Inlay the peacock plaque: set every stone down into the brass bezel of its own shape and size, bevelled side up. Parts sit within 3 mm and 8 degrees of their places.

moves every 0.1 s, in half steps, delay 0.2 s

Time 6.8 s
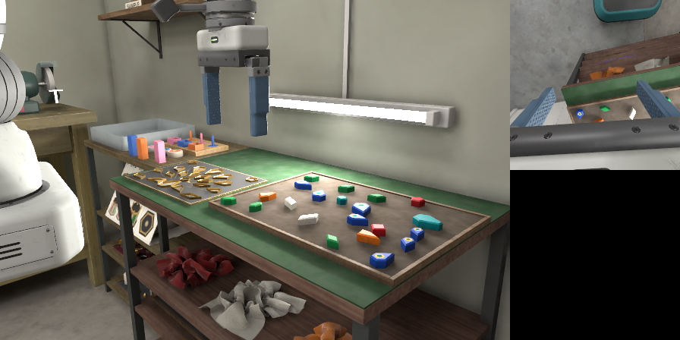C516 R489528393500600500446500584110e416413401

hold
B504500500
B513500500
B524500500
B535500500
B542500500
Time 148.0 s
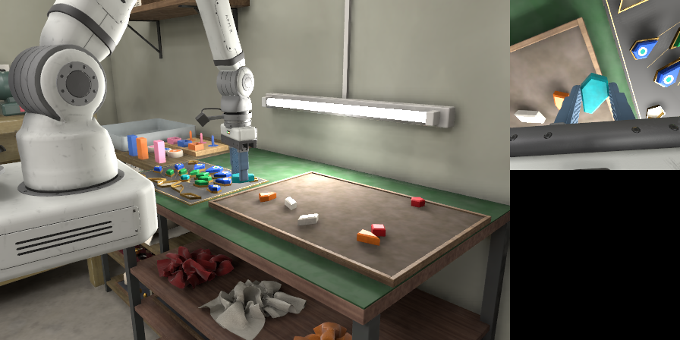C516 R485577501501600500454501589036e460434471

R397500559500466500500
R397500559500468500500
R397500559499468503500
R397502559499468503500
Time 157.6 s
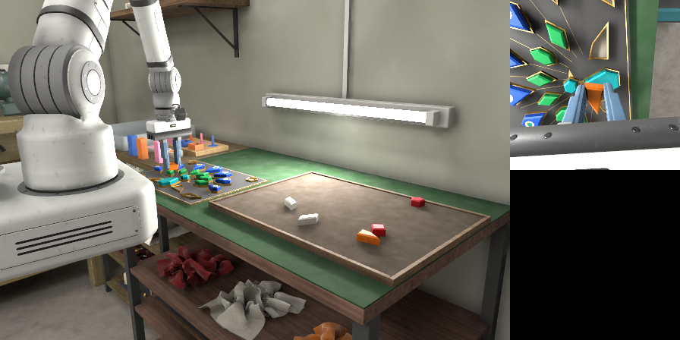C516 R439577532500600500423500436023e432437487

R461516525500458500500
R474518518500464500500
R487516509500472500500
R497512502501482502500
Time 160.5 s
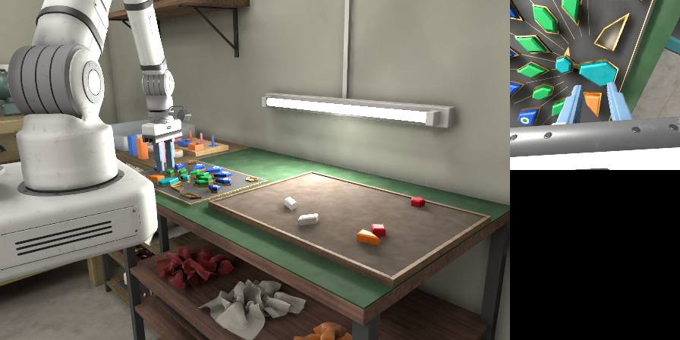C516 R438578532500600500448500415032e431438488

R597500423500526500500
R597500423499526498500
R596500421499526498500
R597500423499526498500
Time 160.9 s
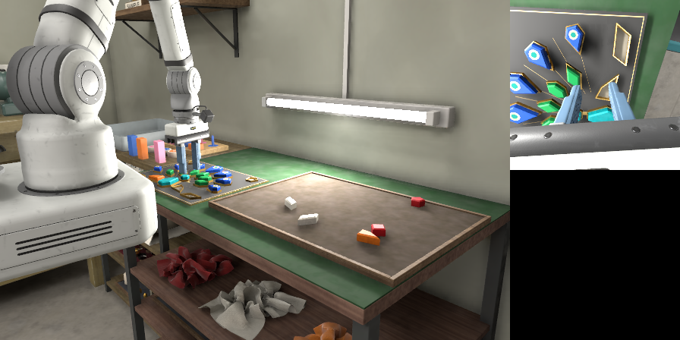C516 R457577516499600500433500426036e443434480

R596500421498526501500
R597500423499526498500
R596500421499526498500
R596500421499526498500
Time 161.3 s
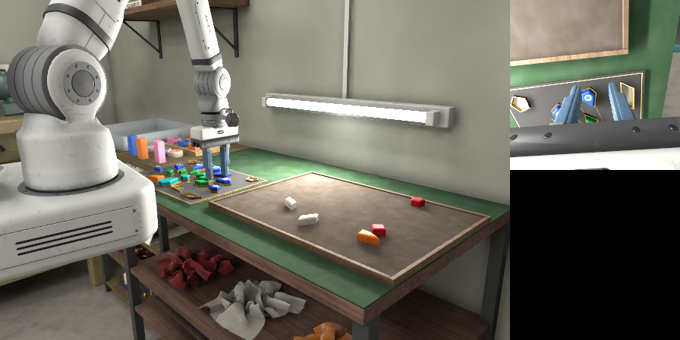C516 R476577501499600500421500439036e456432471

R597500423500526500500
R597500423499524498500
R597500423499526498500
R596500424499526498500
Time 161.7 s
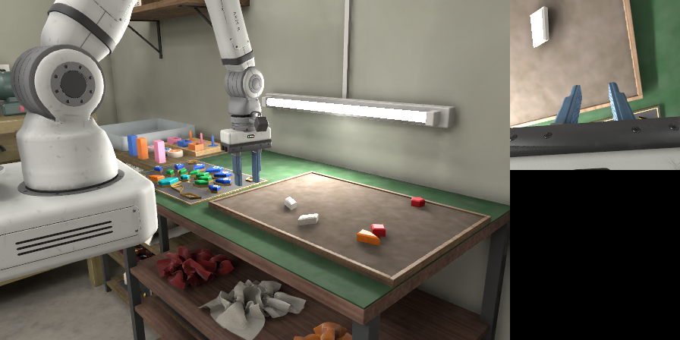C516 R494577485499600500411500454036e468433461

R597498423500526500500
R596498421498526501500
R596500421499526498500
R595500422499526498500
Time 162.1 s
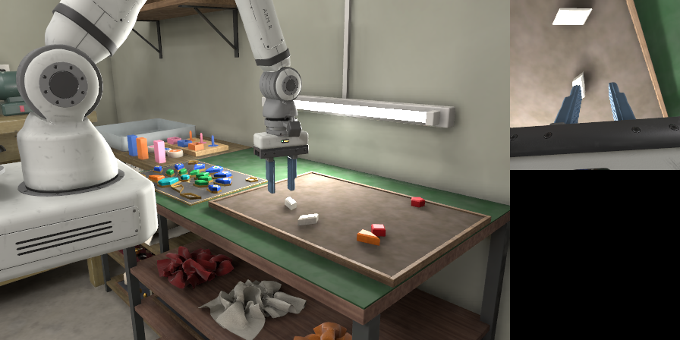C516 R513577470499600501404500471036e478435451

R595500422499526498500
R596500424499526498500
R596502424499526498500
R589504428500526500500
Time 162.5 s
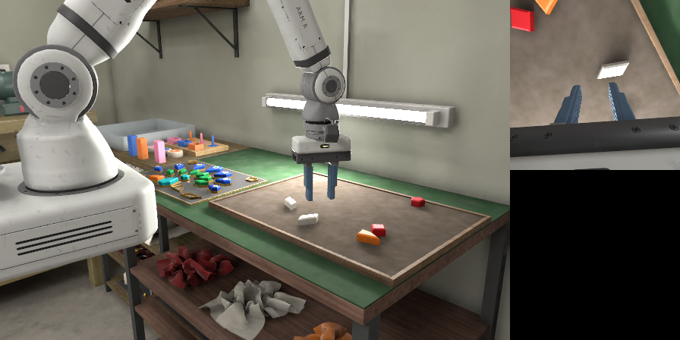C516 R532577455499600500401499489036e487439440

R576506435500526500500
R557512453499522498500
R536516470499518498500
R517516486500512500500
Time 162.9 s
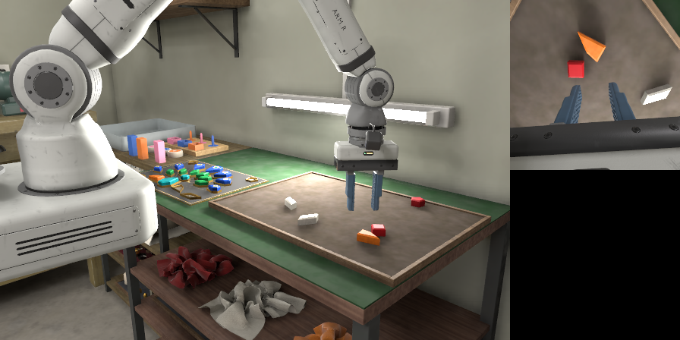C516 R550578440499600501400499507036e495445432

R507508495
hold
hold
hold
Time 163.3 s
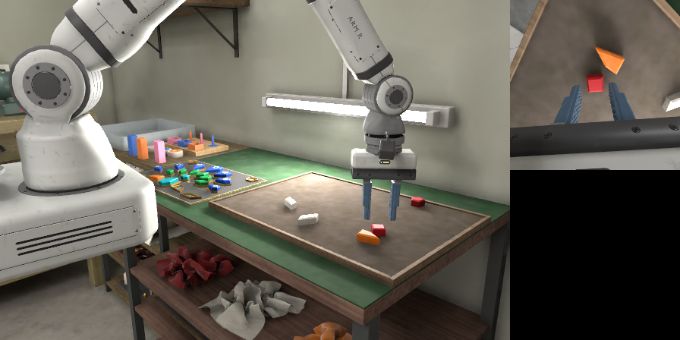C516 R555580436499600501401499516036e499449429

R500514500
R498528501
R498534501
R500526500
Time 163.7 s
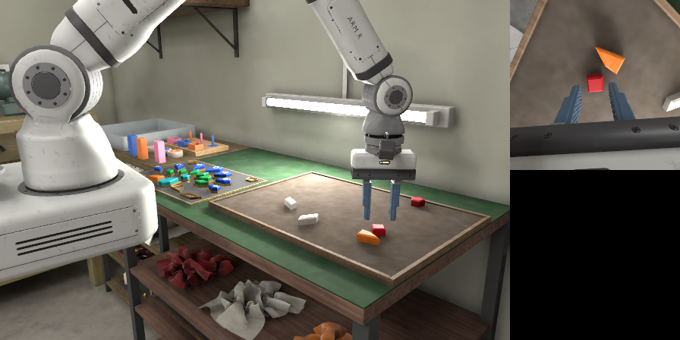C516 R555581436500600501401500516036e499449429

R500514500499500498500
hold
hold
R499498498500500500477
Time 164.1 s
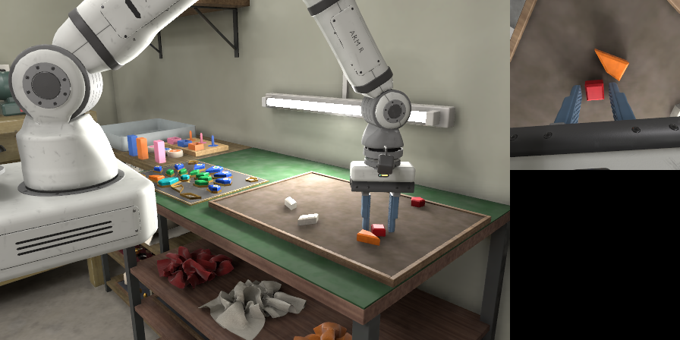C516 R555587436500600500401500516036e502452430

hold
hold
hold
hold
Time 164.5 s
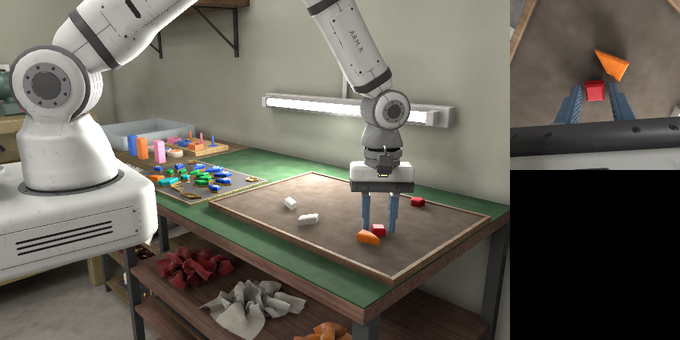C516 R555587436500600500401500516034e501452430

hold
R500498500
R500486500
R498472504
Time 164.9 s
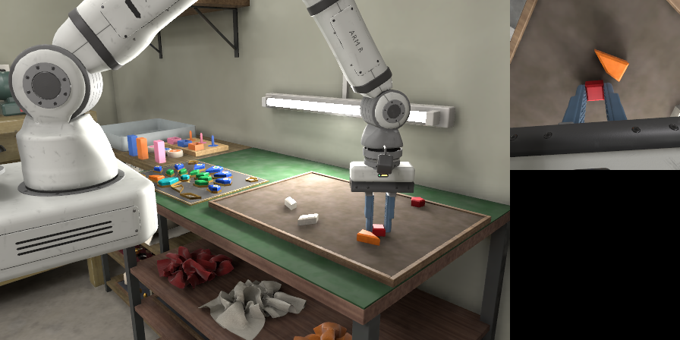C516 R555587436500600500401500516023e501452430

R486460522
R468458544500498500500
R451466570
R437478588
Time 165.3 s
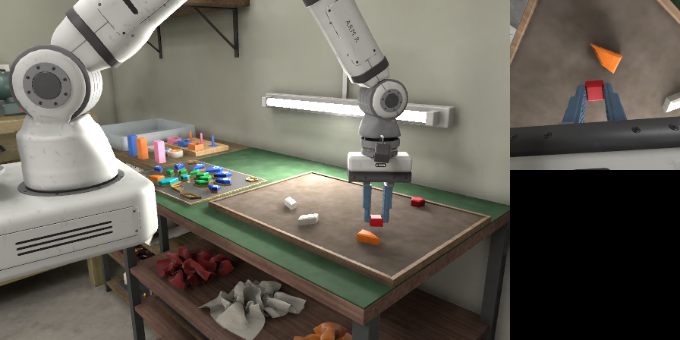C516 R553581439500600500401500516023e499449430

R429490598499498503500
R429496601
R429498601501498502500
R429500601502498499500
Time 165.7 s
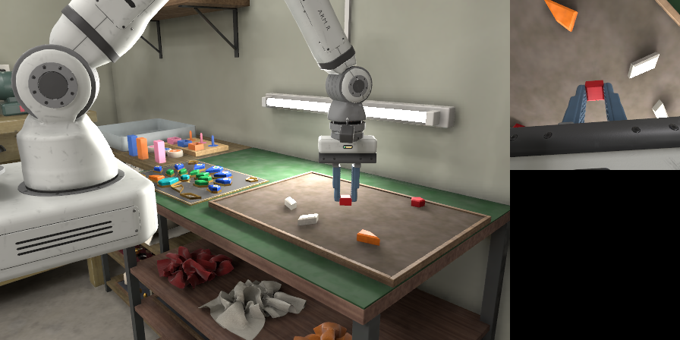C516 R541577456500600499401500514023e491442440

R429500601
R429500601500498500500
R430498600501498502500
R428500599501498502500
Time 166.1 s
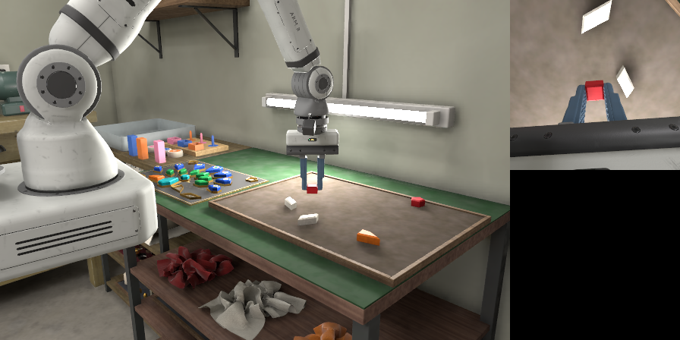C516 R527577476500600499401501513023e484440452

R428500599
R428500599501498502500
R430500600
R430500600500498500500
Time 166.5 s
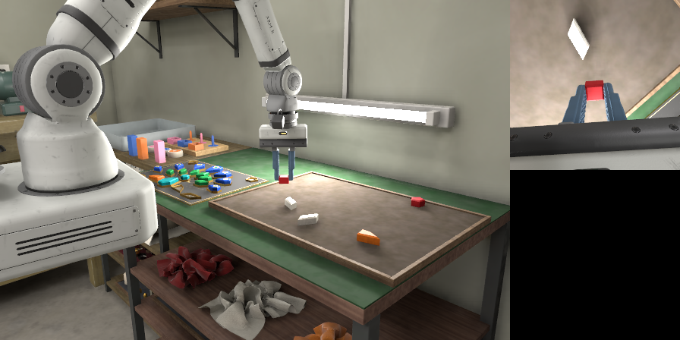C516 R513577496500600499401500512023e476439464

R429498601502498499500
R429498601
R428500599501498502500
R429500598
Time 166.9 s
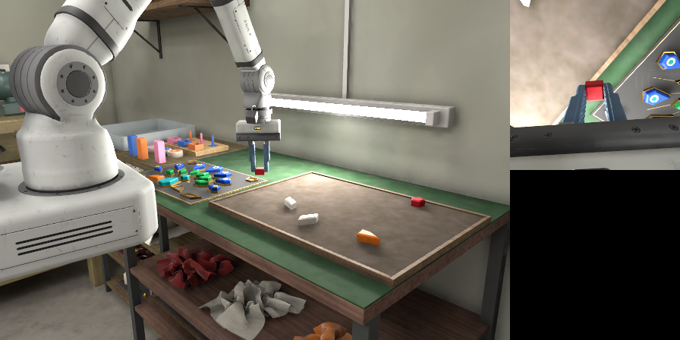C516 R499577516500600499401501511023e467441475

R428498599501498502500
R429498598
R428500599500498500500
R430500600500498500500
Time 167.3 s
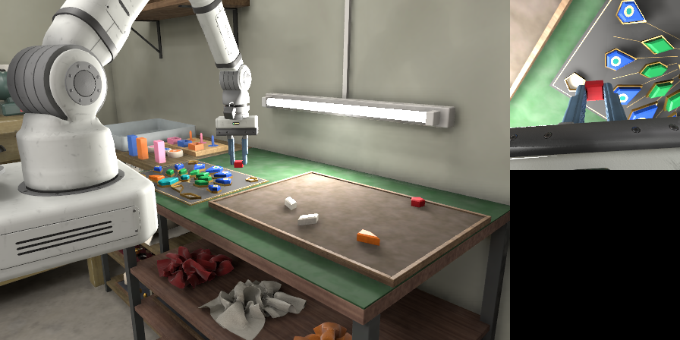C516 R484577536500600499400500510023e458444485

R429500601
R429498598503498501500
R429498598
R429500598501496502500
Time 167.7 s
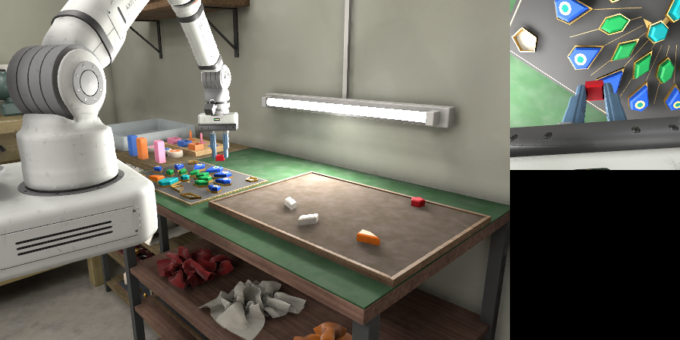C516 R470577556500600499400500509023e449451495

R429502598
R431506597
R437510585502498499500
R449516570
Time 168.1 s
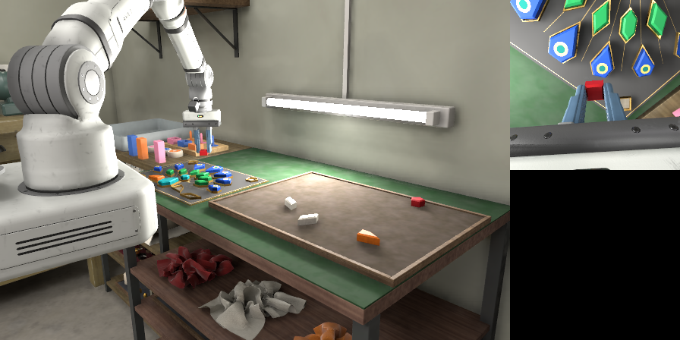C516 R456577575500600499400500507023e441460504

R468522544
R483524524
R494516509
hold
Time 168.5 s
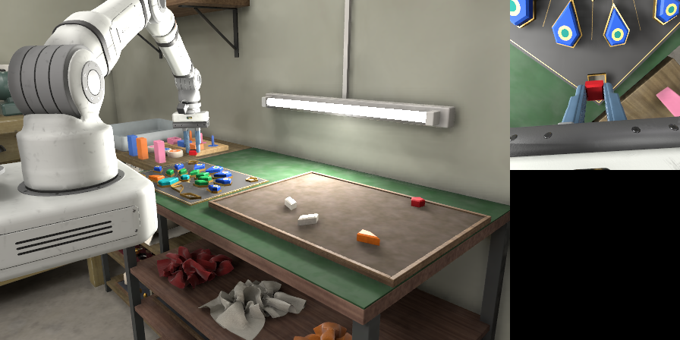C516 R448581588500600499400500506023e435471511

hold
hold
hold
R499510498500498500500
R499518498
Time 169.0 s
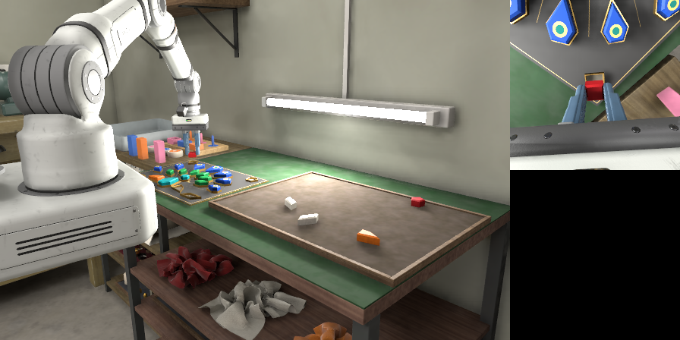C516 R447582589500600500400500506023e435473512

R499524498
R500518500
R500516500
R500514500
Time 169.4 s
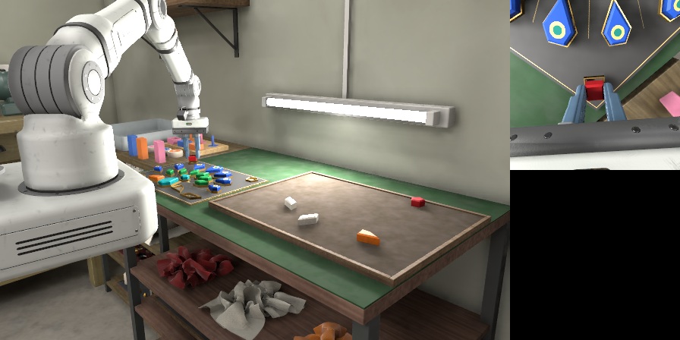C516 R447586588500600500400500505023e435475512

R500510500
R500504500
hold
hold
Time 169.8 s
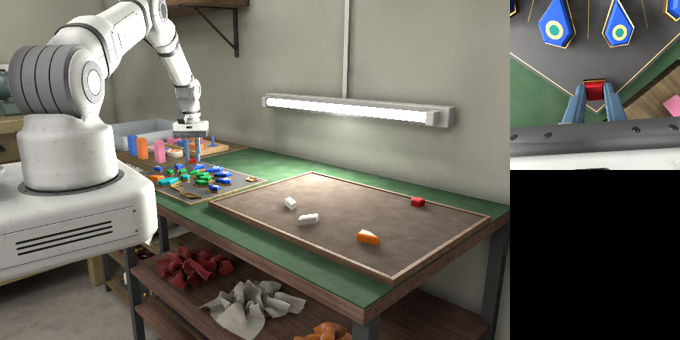C516 R447588589500600500400500505023e435477513

R500502500500500500510
R500502500500500500509
hold
hold
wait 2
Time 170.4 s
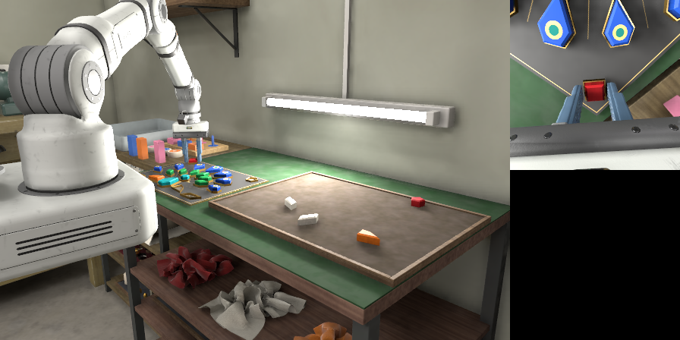C516 R447588589500600500400500505032e435477513

R500492500
R500478500
R506464488500498500500
R518452470500494500500
R536454446500492500500
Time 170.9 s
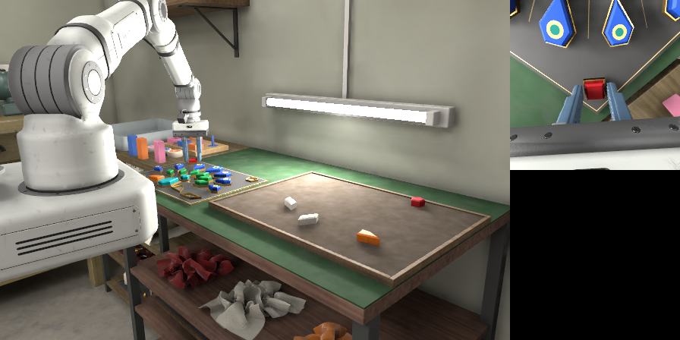C516 R447587589500600500400500505032e435476513

R550462421500490500500
R560480405500488500507
R565490397500486500500
R565498397498486501500
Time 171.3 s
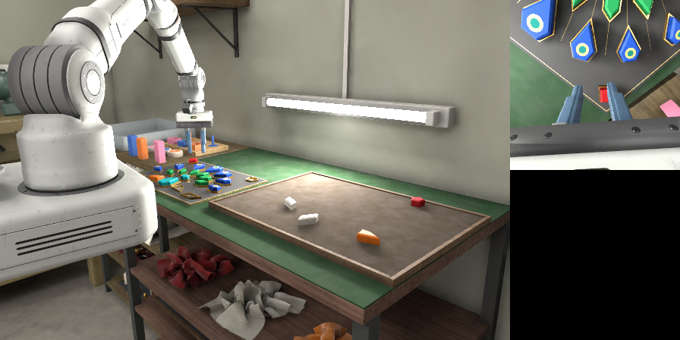C516 R453578579500600500400500500032e438464506

R565500397498486501500
R566500398499486498500
R566500396499488498500
R565498397499488498500
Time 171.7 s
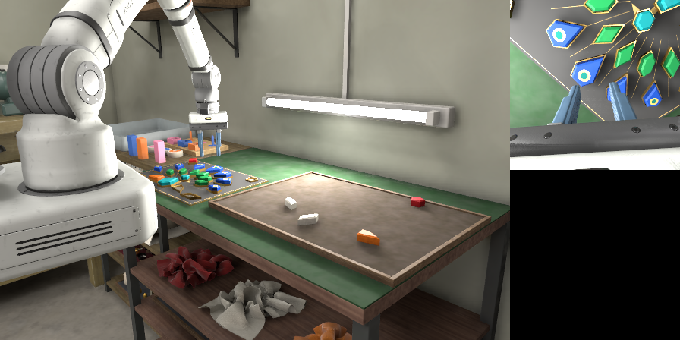C516 R466577558499600500400499491039e446452497

R566500398500488500500
R566500398500486500500
R566500396498486501500
R566500396497486499500
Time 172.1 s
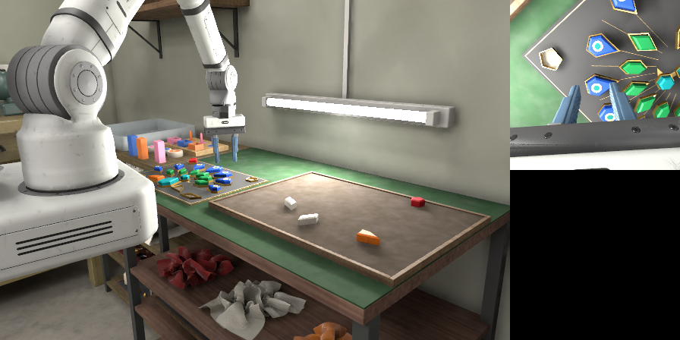C516 R479577538500600500402500482039e454444487

R566500398499488498500
R565500397499488498500
R566498396500486500500
R566498396500486500500
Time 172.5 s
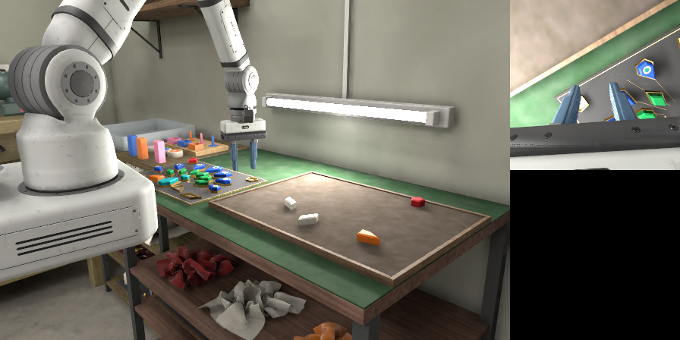C516 R492577517500600500404500473039e463440477

R565500397499488498500
R565500397499488498500
R565500397499486498500
R566500396500486500500
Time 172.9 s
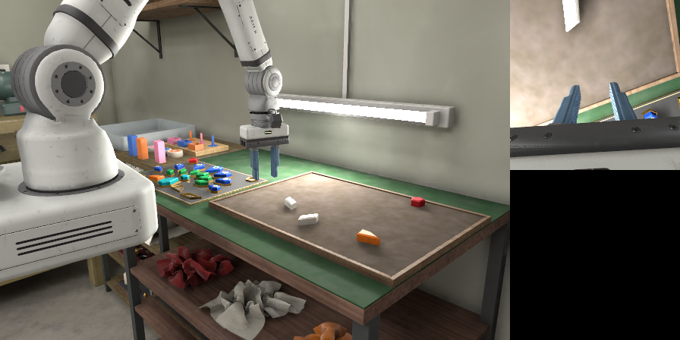C516 R505577496499600500407500464039e471437466

R566500396497486499500
R566500396497488499500
R565500397499488498500
R565500397500488500500
